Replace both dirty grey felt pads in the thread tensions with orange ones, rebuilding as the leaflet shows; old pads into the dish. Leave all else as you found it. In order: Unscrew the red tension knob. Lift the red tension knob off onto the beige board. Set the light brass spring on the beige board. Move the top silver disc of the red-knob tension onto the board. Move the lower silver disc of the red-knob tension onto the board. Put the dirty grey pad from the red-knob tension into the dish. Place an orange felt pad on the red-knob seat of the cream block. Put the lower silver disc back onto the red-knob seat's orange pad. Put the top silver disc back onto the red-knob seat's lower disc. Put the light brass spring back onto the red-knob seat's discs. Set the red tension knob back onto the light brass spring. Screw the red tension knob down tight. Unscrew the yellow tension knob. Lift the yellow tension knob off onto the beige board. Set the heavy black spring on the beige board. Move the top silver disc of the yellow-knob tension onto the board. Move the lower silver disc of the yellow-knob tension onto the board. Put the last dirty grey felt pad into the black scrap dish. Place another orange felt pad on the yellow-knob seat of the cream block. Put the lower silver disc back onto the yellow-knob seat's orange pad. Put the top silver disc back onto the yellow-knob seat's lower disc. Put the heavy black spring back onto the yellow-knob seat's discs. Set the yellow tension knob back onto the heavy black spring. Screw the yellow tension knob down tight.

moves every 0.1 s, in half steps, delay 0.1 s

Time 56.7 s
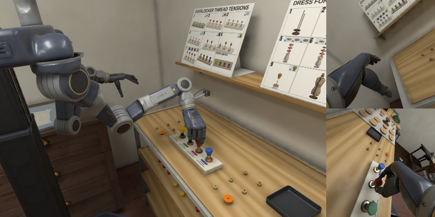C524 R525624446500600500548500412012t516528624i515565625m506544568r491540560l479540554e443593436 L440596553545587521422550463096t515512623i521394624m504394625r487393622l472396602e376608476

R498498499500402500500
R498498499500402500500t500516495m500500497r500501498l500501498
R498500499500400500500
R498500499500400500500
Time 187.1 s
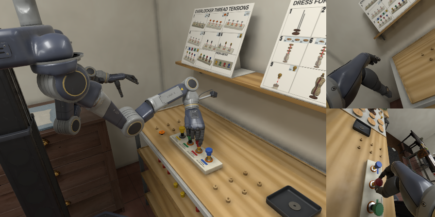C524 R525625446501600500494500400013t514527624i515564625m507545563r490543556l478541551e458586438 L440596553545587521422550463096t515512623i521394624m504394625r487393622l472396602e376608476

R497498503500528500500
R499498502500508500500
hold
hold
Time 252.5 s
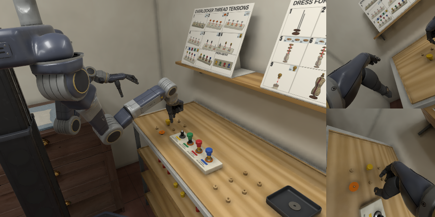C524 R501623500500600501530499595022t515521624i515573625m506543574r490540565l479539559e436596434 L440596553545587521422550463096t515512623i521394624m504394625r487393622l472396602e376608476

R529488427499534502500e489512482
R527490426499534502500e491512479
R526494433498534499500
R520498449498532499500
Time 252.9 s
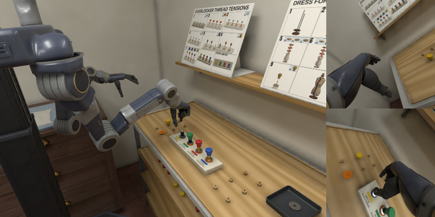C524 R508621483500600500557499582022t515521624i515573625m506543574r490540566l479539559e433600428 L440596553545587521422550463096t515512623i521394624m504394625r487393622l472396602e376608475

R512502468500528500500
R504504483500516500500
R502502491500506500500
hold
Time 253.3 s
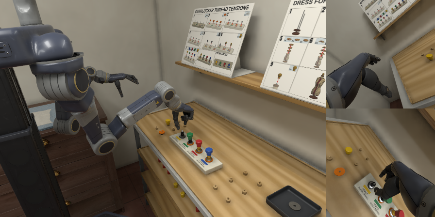C524 R510621478500600501567499574022t515521624i515573625m506543574r490540566l479539559e431601426 L440596553545587521422550463096t515512623i521394624m504394625r487393622l472396602e376608475

hold
R498500499
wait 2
R498508499i500499500
R497518497t501505499i501495499r500500499
R498528496t500503500i500497500r500500501
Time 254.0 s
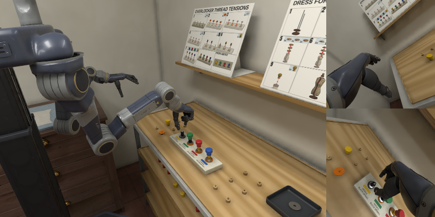C524 R510623478500600500568500574022t515521624i515573625m506543574r490540566l479539559e431602424 L440596553545587521422550463096t515512623i521394624m504394625r487393622l472396602e376608475

R498534499500500500500t500503500i500496500r501500500
R498532499t501508499i501491499m500500498r500501498l500500498
R498524499t500500501i500499500m500500501r500501500l500500501
R498514499t500506499i500494499m500500499r500500499l500500499
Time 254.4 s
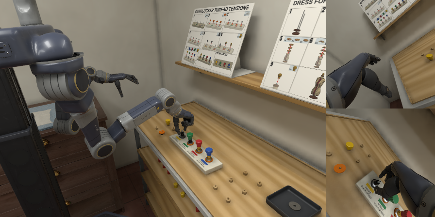C524 R510629478500600500568500574015t515526624i516568625m506543573r490540565l479539559e430603422 L440596553545587521422550463096t515512623i521394624m504394625r487393622l472396602e376608475

R498508499t499497501i499503501m500500501r500499501l500500501
Rm500500501
Rr500500501
hold
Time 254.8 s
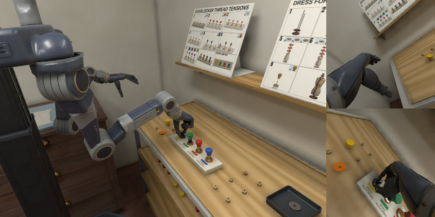C524 R510632478500600500568500574014t515526624i515568626m506543574r490540566l478539559e430604421 L440596553545587521422550463096t515512623i521394624m504394625r487393622l472396602e376608475

hold
Rt500506500i500494500
hold
Rt500506500i500494500
Rt500505500i500494500
Rt500504500i500494500
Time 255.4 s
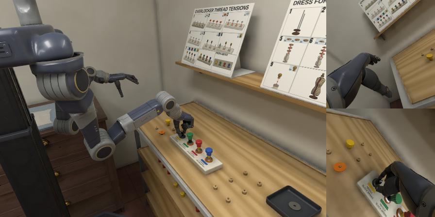C524 R510632478500600500568500574007t515531624i515563626m506543574r490540566l479539559e430604421 L440596553545587521422550463096t515512623i521394624m504394625r487393622l472396602e376608475

Rt500505500i501493500
Rt501503499i501495498
Rt501508497i502491496m500500498r500500498l500500499
R500500497t501513495i502487494m500500497r500500497l501500497
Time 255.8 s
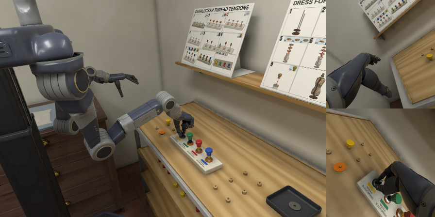C524 R510631478500600500568500574004t515533625i516559627m506543574r490540566l479539559e430604421 L440596553545587521422550463096t515512623i521394624m504394625r487393622l472396602e376608475

Rt501514495
Ri502488496m500500497r500500497
Rm500500497r500500497l500500498
Rt502512496m500500497l500500498
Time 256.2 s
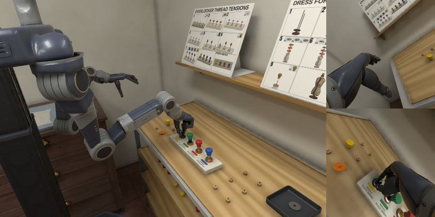C524 R510632478500600500568500574002t515534624i516558625m506544571r490540562l479539556e430604421 L440596553545587521422550463096t515512623i521394624m504394625r487393622l472396602e376608475

Rm500500497r500500497l500500498
Rm500500497l501501498
R498496499m500500497r500501497l500501498
R498490499
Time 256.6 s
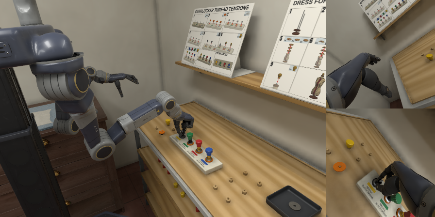C524 R510632478500600500568500574002t515534624i516559625m506544567r490540559l479540554e430604421 L440596553545587521422550463096t515512623i521394624m504394625r487393622l472396602e376608475

R498482499m500500497l500501498
R498474499r499501498
R498466499
R500456497m500501498l500501499e503488527
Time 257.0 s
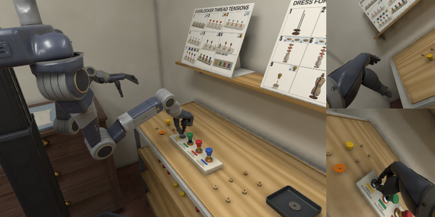C524 R510627478500600500568500574002t515534624i516559625m506544564r490541557l479541552e431603423 L440596553545587521422550463096t515512623i521394624m504394625r487393622l472396602e376608475

R502460513r500502499
R506474542
R512494569
R515514587
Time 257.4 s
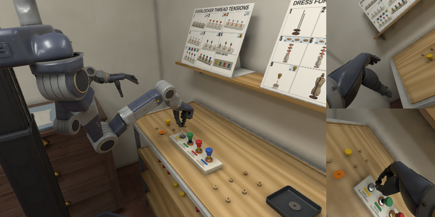C524 R511620485500600500568500574003t515534624i516559625m506545563r490543556l478542551e433598432 L440596553545587521422550463096t515512623i521394624m504394625r487393622l472396602e376608475

R517526594
R516532595
R513530583
R509526560
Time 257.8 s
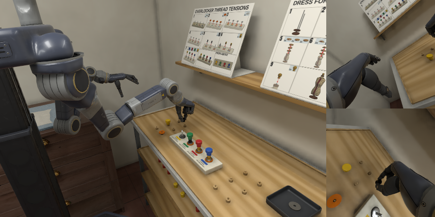C524 R514626503500600500567501574003t515534624i516559625m506545563r490543556l478542551e437592439 L440596553545587521422550463096t515512623i521394624m504394625r487393622l472396602e376608475

R507518535
R503510515
R500506503
hold
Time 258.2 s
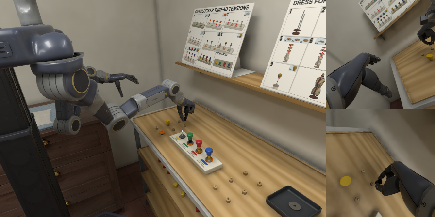C524 R516630513500600500567500574003t515534624i516559625m506545563r490543556l478542551e441588443 L440596553545587521422550463096t515512623i521394624m504394625r487393622l472396602e376608475

R498500499
hold
hold
hold
R500516497
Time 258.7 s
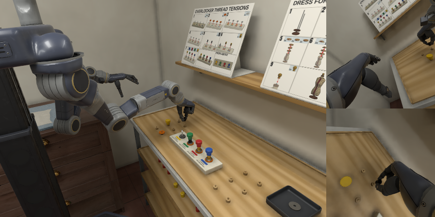C524 R516630513500600500568500574003t515534624i516559625m506545563r490543556l478542551e441588443 L440596553545587521422550463096t515512623i521394624m504394625r487393622l472396602e376608475

R500532497
R500530497
R500518497
R498510499
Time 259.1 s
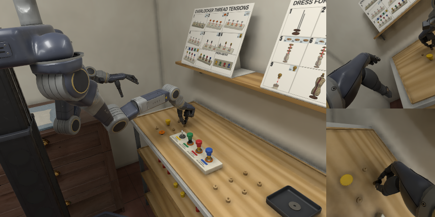C524 R516636513500600500568500574003t515534624i516559625m506545563r490543556l478542551e441589442 L440596553545587521422550463096t515512623i521394624m504394625r487393622l472396602e376608475

R498506499
hold
hold
hold
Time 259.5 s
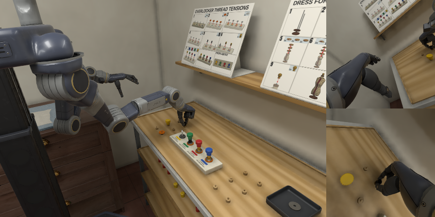C524 R516637513500600500568500574003t515534624i516559625m506545563r490543556l478542551e441590441 L440596553545587521422550463096t515512623i521394624m504394625r487393622l472396602e376608475

Rt502510497i501490497
Rt501499501i499504501m500500502r500500501
Rt501482503i499523503r500498502l500499501
Rt499465502i498542499m500500506r500499503
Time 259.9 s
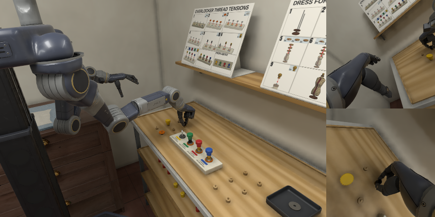C524 R516637513500600500568500574005t516533624i516561626m506545563r490543556l478542551e441590441 L440596553545587521422550463096t515512623i521394624m504394625r487393622l472396602e376608475

Rt500460499i499539497m500499506r500499505l501497505
Ri501525495m500500506r500499504l501498505
Rt500484496m500500506
Rm500499505r500498504
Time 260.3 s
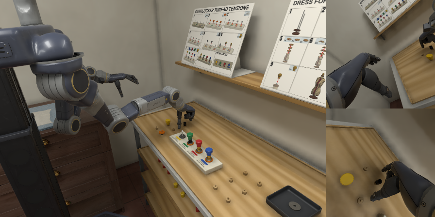C524 R516637513500600500568500574066t516493625i515604624m506544570r490541561l479539556e441590441 L440596553545587521422550463096t515512623i521394624m504394625r487393622l472396602e376608475

Ri500501500m500499503l500500502
hold
Rr500500502l500500502
Rr500501501l500500502
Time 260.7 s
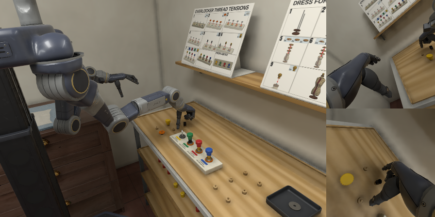C524 R516637513500600500568500574072t515488623i515606624m506543574r490539565l479539558e441590441 L440596553545587521422550463096t515512623i521394624m504394625r487393622l472396602e376608475

Rt500509501i500496501r500501501
R500490497t500516501i500489502
R498482493502500501500t500516498i500488501
R494474479503498503500t500513492i500486496e487504500
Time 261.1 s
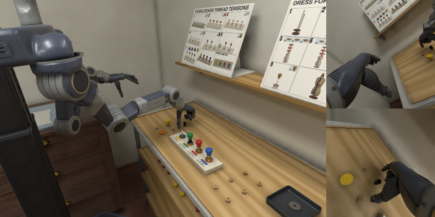C524 R516636513500600500568500574056t515499624i515598625m506543574r490540566l478539559e441590441 L440596553545587521422550463096t515512623i521394624m504394625r487393622l472396602e376608475

R493468459502496501500t501513483i500489490
R489464443502494501500t500510486i500487483
R488464431503492503500t501512490i501489486
R487466426503492503500t500510496i501490492
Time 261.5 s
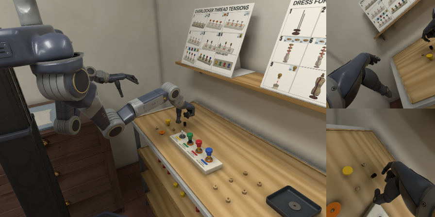C524 R514629504499600502565499576032t516515609i515580612m506543574r490540566l478539560e438593439 L440596553545587521422550463096t515512623i521394624m504394625r487393622l472396602e376608475

R486470424502492501500t500503499i500499498
R484484423502492501500t500502499i501497499m500500499r500500499l501500499
R484498423502492504500t500501500i500496500m499500500r499500500l501500500
R488504437502494504500r500500501
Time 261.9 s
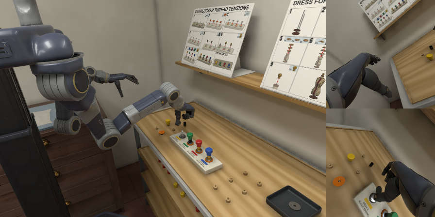C524 R511624487498600504560498580022t516521606i517574607m506543574r490540566l479539559e434599430 L440596553545587521422550463096t515512623i521394624m504394625r487393622l472396602e376608476

R492506454502494501500m500500501r500500501
R495506475502494501500i500499500
R498504487t501503499i501496499m501500498r500500498l500500499
R500502494502500504500t500499500i500499500m500500499r500500499l499500500
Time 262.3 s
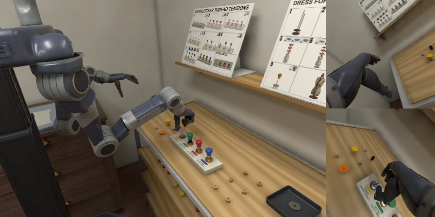C524 R510626479497600505557497582018t517524606i517570607m506543574r490540566l479539559e433602424 L440596553545587521422550463096t515512623i521394624m504394625r487393622l472396602e376608476

Rt500503499i500496499m500500499r500500499l500500499
R498500499502500501500t500500501i500502500m500500501r500500501l500500501
hold
hold
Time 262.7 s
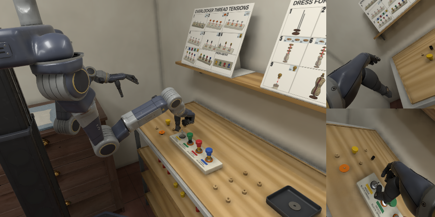C524 R510626479495600506557498582016t517525606i517568607m506543574r490540566l479539559e434602424 L440596553545587521422550463096t515512623i521394624m504394625r487393622l472396602e376608476

Rt500499500
hold
R498508499
R498520499
R500534497e492502493
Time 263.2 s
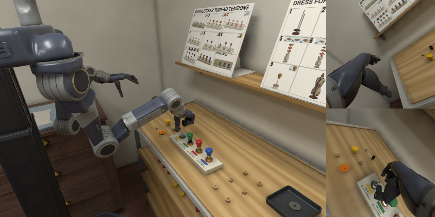C524 R509627479495600506557498582018t517524607i517570607m506543574r490540566l478539560e433603423 L440596553545587521422550463096t515512623i521394624m504394625r487393622l472396602e376608476

R500540497
R498536499
R498528499
R498518499
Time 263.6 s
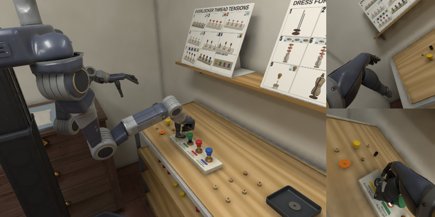C524 R510635479495600506557498582018t517524607i517570607m506543574r490540566l478539560e432603421 L440596553545587521422550463096t515512623i521394624m504394625r487393622l472396602e376608475

R500508497
hold
R498500499
hold
hold
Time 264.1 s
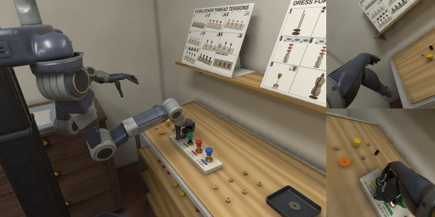C524 R510637479495600506557498582018t517524607i517570607m506543574r490540566l478539560e432604420 L440596553545587521422550463096t515512623i521394624m504394625r487393622l472396602e376608475

Rt500504500i500496501
Rt500505500
Ri500495501
Ri501495500
Ri501494500
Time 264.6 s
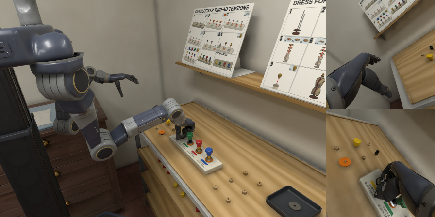C524 R510637479495600506557498582011t517528607i517566608m506543574r490540566l478539560e432604420 L440596553545587521422550463096t515512623i521394624m504394625r487393622l472396602e376608475

Rt500499499i500499499
Rt500501498i500497498m500500499r500500499l500500499
Rt501505497i501494496m500500497r500500497l501500497
Rt501508497i502491496
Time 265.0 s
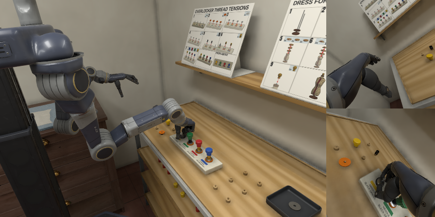C524 R510637479495600506557498582011t517528606i518563608m506543574r490540566l478539560e432604420 L440596553545587521422550463096t515512623i521394624m504394625r487393622l472396602e376608475

Rm500500497r500500497
Rt501508497i502489496m500500497r500500497l501500497
Rm500500497
Rm500500497r500500497
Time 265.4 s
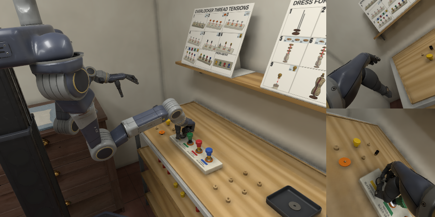C524 R510637479495600506557498582009t518529606i518563608m506543570r490540562l479539556e432604420 L440596553545587521422550463096t515512623i521394624m504394625r487393622l472396602e376608475

R498500499t500508496m500500497r500500497l500500498
R498494499
R497488497m500500497r500501497l500501498
R498476499
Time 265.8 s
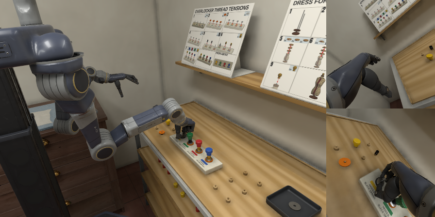C524 R510637479495600506557498582009t518529607i518563609m506543566r490540559l479539554e432604421 L440596553545587521422550463096t515512623i521394624m504394625r487393622l472396602e376608475

R498466499
R498456499i502489493m500501498r499501499l500501499
R496452502
R492462522500498500500
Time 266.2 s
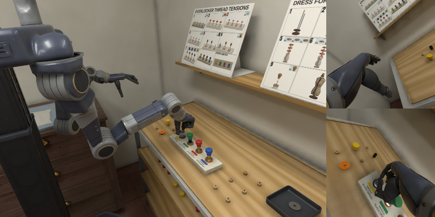C524 R509629479495600507557497582009t518530606i518563609m507544563r490541557l479541552e433603423 L440596553545587521422550463096t515512623i521394624m504394625r487393622l472396602e376608475

R483480544t500507497r500501499l500501499
R478502563500496500500e493488526
R473522572500494500500
R472532576
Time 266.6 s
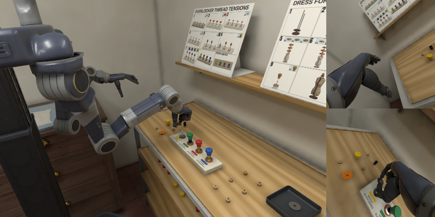C524 R506627490495600506555498584009t518530606i518563609m506544563r490542556l478542551e432600428 L440596553545587521422550463096t515512623i521394624m504394625r487393622l472396602e376608475

R474532570501496498500
R478528553501494498500
R486522535
R491514519501498498500
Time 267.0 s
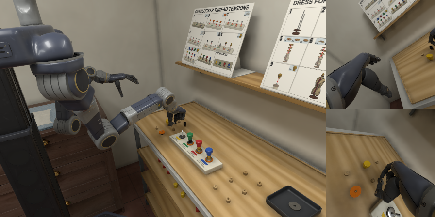C524 R500634504495600506552498586009t518530606i518563609m506544563r490542556l478542551e432598431 L440596553545587521422550463096t515512623i521394624m504394625r487393622l472396602e376608475

R496508507
hold
R500500497
hold
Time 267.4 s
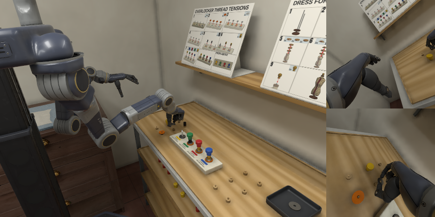C524 R500635506495600506551497586009t518530606i518563609m506544563r490542556l478542551e432598432 L440596553545587521422550463096t515512623i521394624m504394625r487393622l472396602e376608475

hold
R498516496
R498530496
R500528497
R500518497
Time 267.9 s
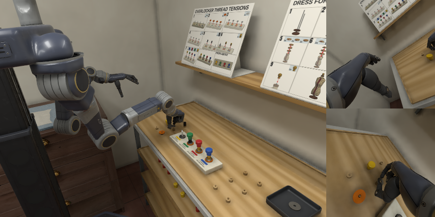C524 R500640506495600506551497586009t518530606i518563609m506544563r490542556l478542551e432599430 L440596553545587521422550463096t515512623i521394624m504394625r487393622l472396602e376608475

R500512497
R498508499
hold
hold
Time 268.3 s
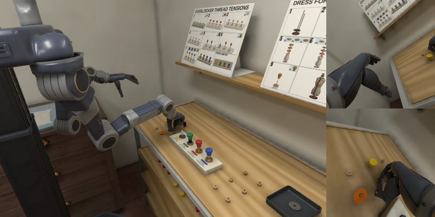C524 R500642506495600506551497586009t518530606i518563609m506544563r490542556l478542551e432599430 L440596553545587521422550463096t515512623i521394624m504394625r487393622l472396602e376608475

R498500499499498502500t500503499i501494497
Rt501500500i500499500
Rt500498500i500501500
Rt500497500i500503500
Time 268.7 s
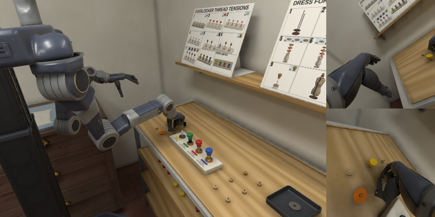C524 R500642506494600505551498586010t518530606i519564609m506544563r490542556l478542551e432599430 L440596553545587521422550463096t515512623i521394624m504394625r487393622l472396602e376608475

Rt499495501i499505500
Rt499496500i499506500m500499503r500499502l500499501
Ri499504499m500499506r500497503l501497503
Rr500499506l500499504
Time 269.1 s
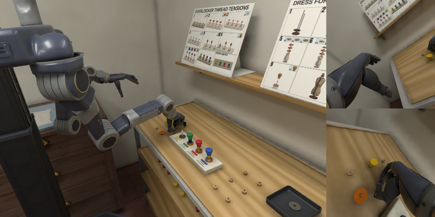C524 R500642506494600505551498586017t517525607i518569609m506544564r490541557l478541551e432599430 L440596553545587521422550463096t515512623i521394624m504394625r487393622l472396602e376608475

R500496497m500500506l500499503
R500492497m500500506r500500503l500501504
R498490499r500500502l501499504
R498488499i500499500r500500502l501499504
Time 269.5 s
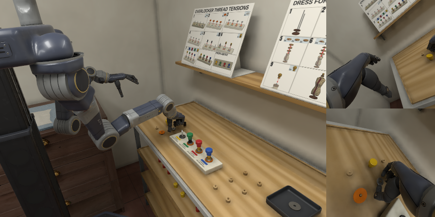C524 R500641506494600506551498586018t517524606i517570608m506543572r490540562l478540556e432599430 L440596553545587521422550463096t515512623i521394624m504394625r487393622l472396602e376608475

R498486499r500500502e496496507
R500482497r500500502e496496507
R505474485r500500502e499498502
R510466467500502500500
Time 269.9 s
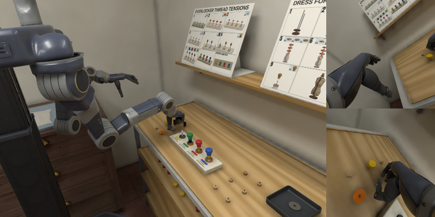C524 R500638505495600506551498586017t517524606i517569608m506543574r490540565l479539559e432599431 L440596553545587521422550463096t515512623i521394624m504394625r487393622l472396602e376608475

R517460446500504500500
R522454432500504500500
R526456424502504501500
R528462421502506501500
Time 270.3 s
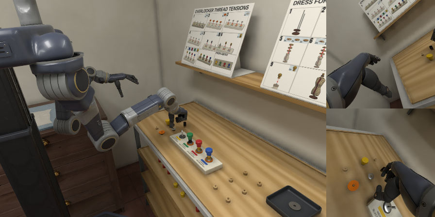C524 R504629493495600506553497585017t517524606i517569608m506543574r490540566l479539559e433601427 L440596553545587521422550463096t515512623i521394624m504394625r487393622l472396602e376608475

R523476430500506500500
R516494448500504500500e501504493
R510504467499504502500
R504504483
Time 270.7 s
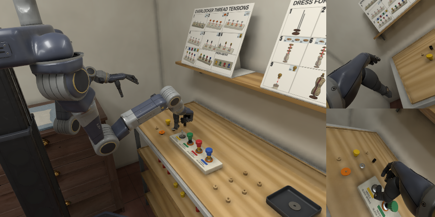C524 R509625480495600507556497583017t517524606i517569608m506543574r490540566l479539559e433602425 L440596553545587521422550463096t515512623i521394624m504394625r487393622l472396602e376608475

hold
R500500497
hold
R498500499
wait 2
R498500499
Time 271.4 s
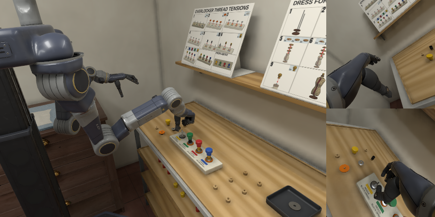C524 R510626479495600506557498582017t517524606i517569608m506543574r490540566l479539559e433602425 L440596553545587521422550463096t515512623i521394624m504394625r487393622l472396602e376608475

R498510499
R498522499
R500534497
R500540497
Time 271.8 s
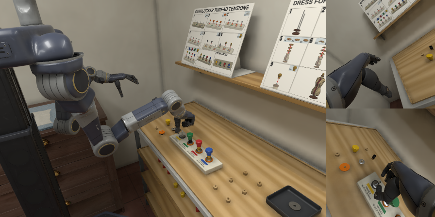C524 R510631479494600506557498582017t517524606i517569608m506543574r490540566l479539559e433603423 L440596553545587521422550463096t515512623i521394624m504394625r487393622l472396602e376608475

R500538497
R498530499501500498500
R498518499
R498508499
